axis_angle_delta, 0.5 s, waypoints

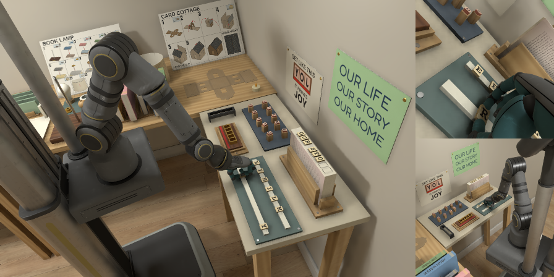R 415 -176 13, 5 -1 -100, 98 -17 5, 7, tips 14 24 90, 15 52 91, 6 37 57. Base. Camera 183 -730 713, 19 74 -65, 92 -37 -15

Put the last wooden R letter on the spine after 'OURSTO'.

position: 2.6 -3.9 9.3; rotation: 0.74 -0.41 0.53 0.4; gripper: 0.0; thumb: 0.0 0.5 -0.2; index: 0.1 -0.6 -0.2; middle: 0.0 0.1 -0.4
